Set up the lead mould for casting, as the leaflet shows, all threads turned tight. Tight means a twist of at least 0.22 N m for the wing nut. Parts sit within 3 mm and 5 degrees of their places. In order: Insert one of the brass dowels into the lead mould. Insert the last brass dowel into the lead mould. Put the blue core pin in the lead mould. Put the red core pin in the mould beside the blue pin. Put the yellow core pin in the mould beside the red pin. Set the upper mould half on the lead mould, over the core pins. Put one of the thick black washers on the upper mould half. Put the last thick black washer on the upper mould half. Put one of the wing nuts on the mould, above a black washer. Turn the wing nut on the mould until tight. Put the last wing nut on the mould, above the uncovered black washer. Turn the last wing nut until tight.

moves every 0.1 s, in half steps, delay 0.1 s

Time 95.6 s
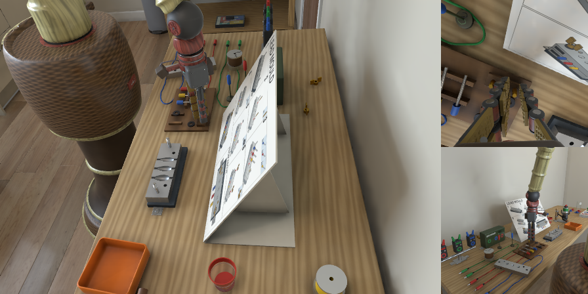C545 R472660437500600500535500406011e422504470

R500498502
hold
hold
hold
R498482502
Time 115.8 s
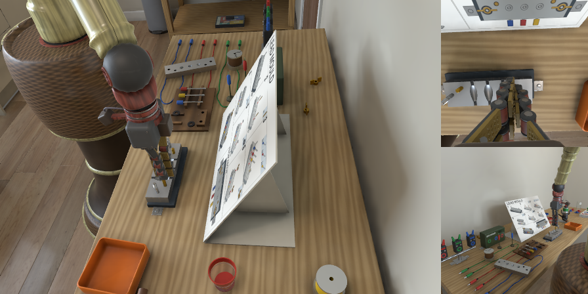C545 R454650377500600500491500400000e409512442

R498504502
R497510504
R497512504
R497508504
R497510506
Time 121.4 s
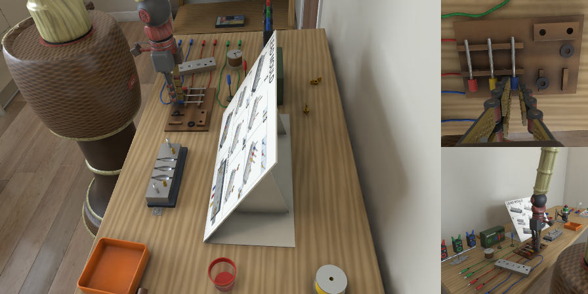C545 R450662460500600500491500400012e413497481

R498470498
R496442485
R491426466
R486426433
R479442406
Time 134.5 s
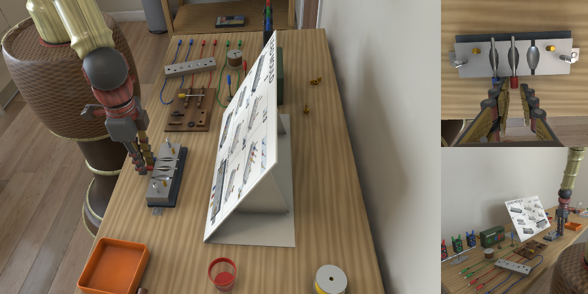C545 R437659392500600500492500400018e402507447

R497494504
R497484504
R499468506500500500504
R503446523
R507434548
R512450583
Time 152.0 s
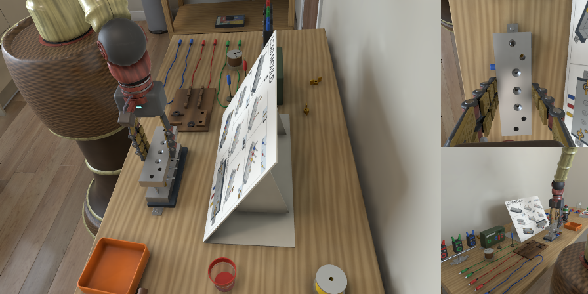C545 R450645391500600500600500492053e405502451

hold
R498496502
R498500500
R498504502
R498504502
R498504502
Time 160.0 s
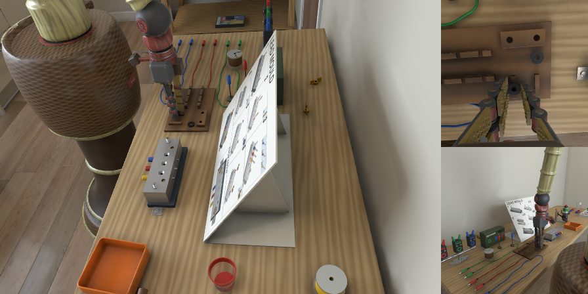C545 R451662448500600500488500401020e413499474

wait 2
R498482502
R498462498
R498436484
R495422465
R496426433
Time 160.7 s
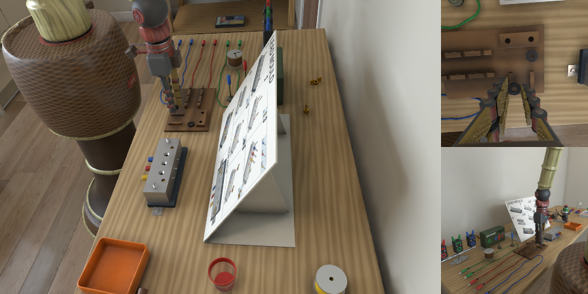C545 R451652444500600500488500401020e407493477

R496442406
R496464388
R495478382
R495486380
R493490380498500500500
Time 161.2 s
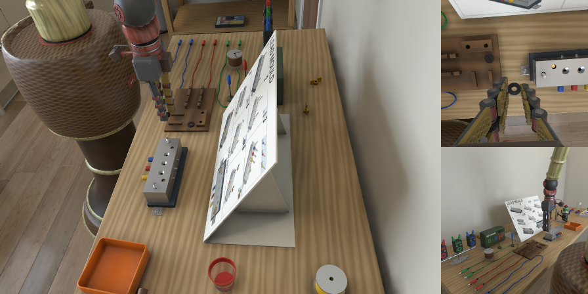C545 R450643417500600501488501401020e404494466

R493494382
R493500382
R495504382
R495506384
R495510394
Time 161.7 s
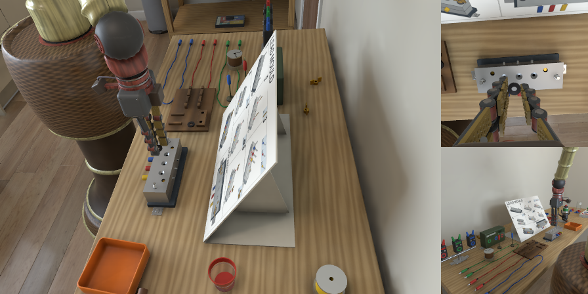C545 R449643387500600501488501401020e404503449

R495516410
R497520439
R497520465
R497512490
R498502500
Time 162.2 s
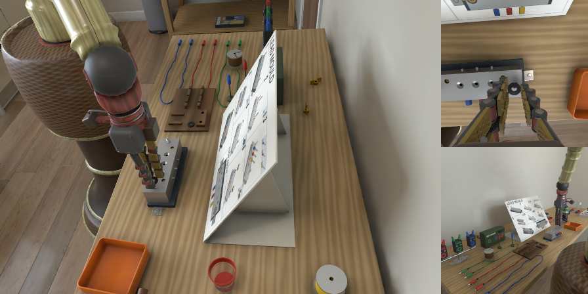C545 R448648372500600500488500401020e406511440

hold
hold
hold
R500500502
R502502502
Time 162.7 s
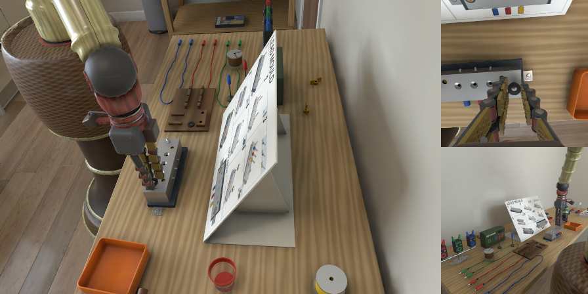C545 R448649372500600500488500401020e406511440

R501506504
R499506504
R497506504
R498508502
R498508502
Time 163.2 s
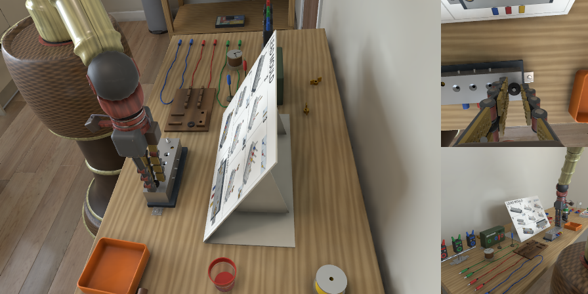C545 R448651372500600500488500401020e406513439

R498506502
R498504502
hold
hold
hold
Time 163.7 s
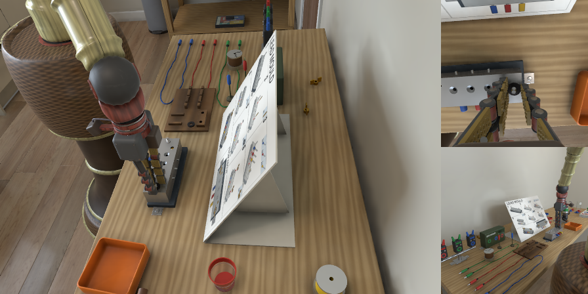C545 R448653372500600500488500401020e407514439

R498496502500500500510
R498496502500500500508
hold
hold
hold
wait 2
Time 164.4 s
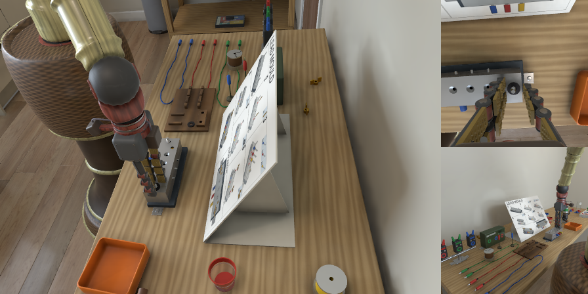C545 R448653372500600500488500401028e407514439

hold
hold
hold
R499496506
hold
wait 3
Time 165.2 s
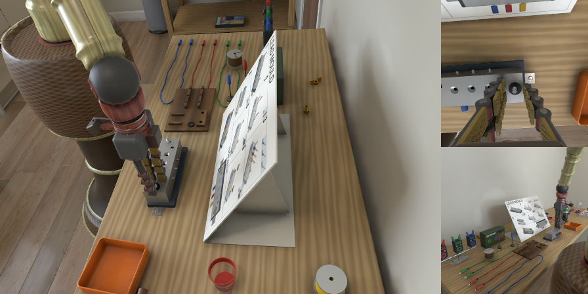C545 R448653372500600500488500401028e407514439

R498480502
R499462506500500500512
R505446533500498500500
R511448566500496500500
R518462598498488500500
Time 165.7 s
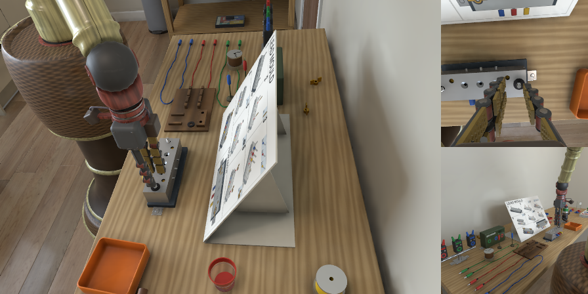C545 R450645378500600500490500401033e405507445

R522480614500480500500
R524492623502476500500
R525496621502478500500
R523500621502480500500
R522502623502478500500
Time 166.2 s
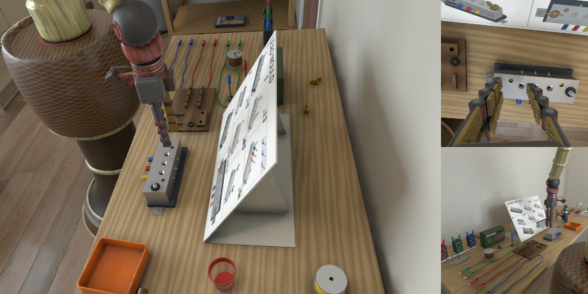C545 R456642408500600499507499400040e407497461

R522508623502476498500
R523516619502474498500
R519530606
R516540585502494500500
R508542554
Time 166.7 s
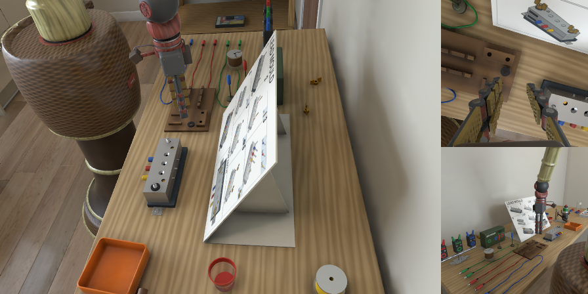C545 R461647433500600500523500403040e410495472

R504536525
R501520508500500498500
hold
R498496502
hold
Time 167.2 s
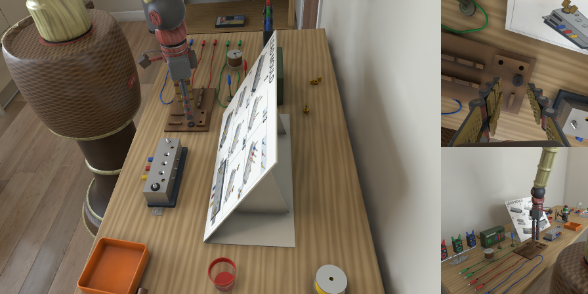C545 R462654438500600500523500403040e414498473

hold
R500516502
R500532502
R498538502
R500530500
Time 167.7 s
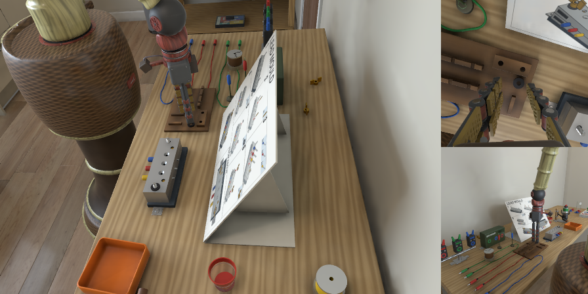C545 R462659438500600500523500403040e417502471

R498524502
R498520502500500500477
R498512502
R498506502
hold
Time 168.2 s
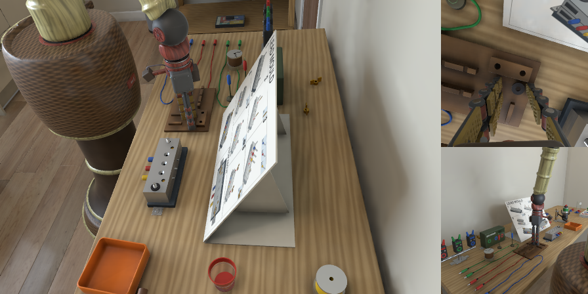C545 R462664438500600500523500403040e419504469

hold
hold
hold
hold
hold
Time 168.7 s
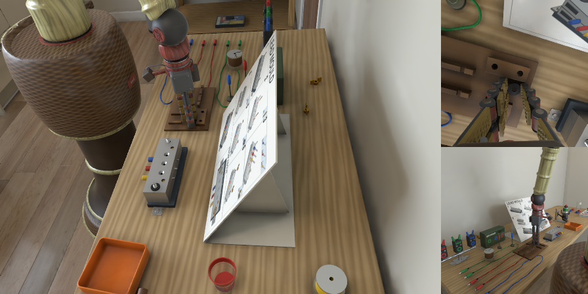C545 R463664438500600500523500403020e419504469

R498486502
R496466499500500500496
R494432487
R486410472
R475418438
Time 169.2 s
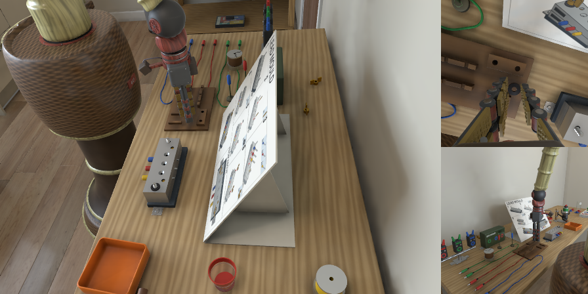C545 R461653436501600500523499403020e413498472

R463444406
R459476391
R463494394
R471508423
R479508450
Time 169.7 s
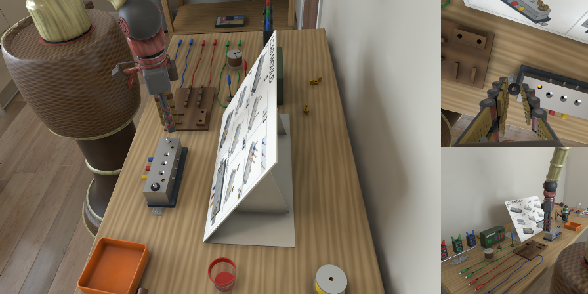C545 R453647413501600501523501403020e407497464

R489504480
R495500495
hold
hold
hold
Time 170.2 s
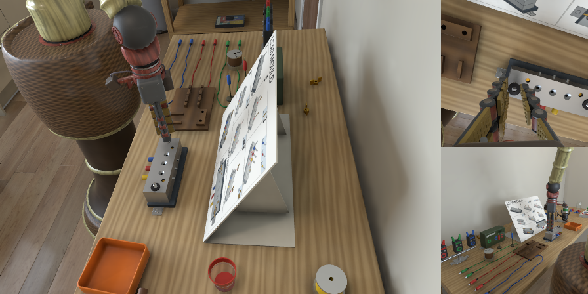C545 R452648409500600500523500403020e406499460

hold
hold
R500496500
hold
hold
hold
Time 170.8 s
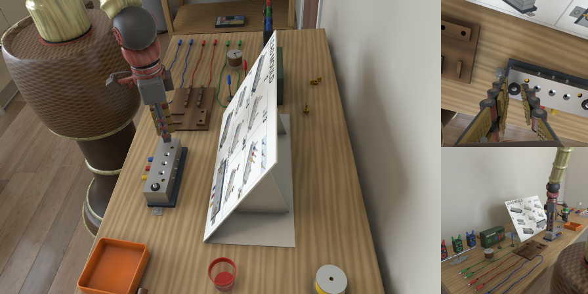C545 R452648408500600500523500403020e407499460

R497498504
R497502504
R497506504
R500508502
R500508502
R500508502
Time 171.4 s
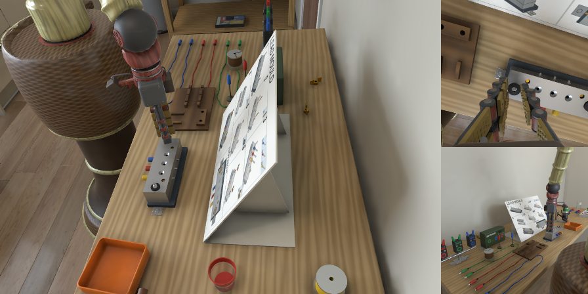C545 R452650409500600500523500403020e407500459

R498506502
R498506502
R498506502
hold
hold
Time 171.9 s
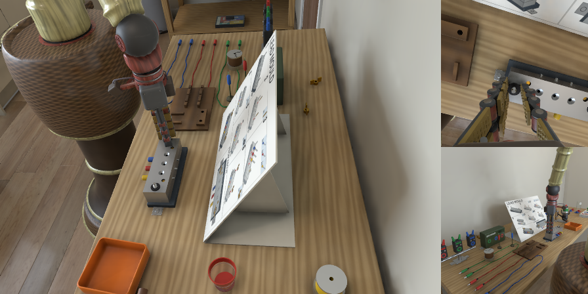C545 R452653409500600500523500403020e408502458

hold
R500496502500500500510
R500496502500500500508
hold
hold
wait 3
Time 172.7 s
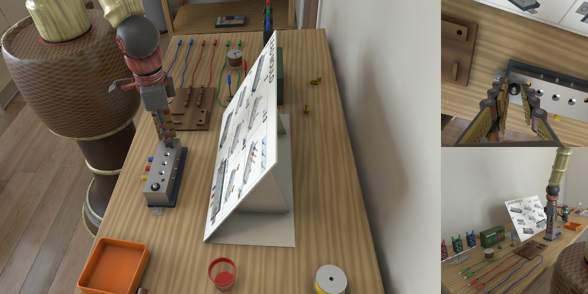C545 R452653409500600500523500403020e408502458

hold
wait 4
R498496502
R498494502
R498478502
R499460504
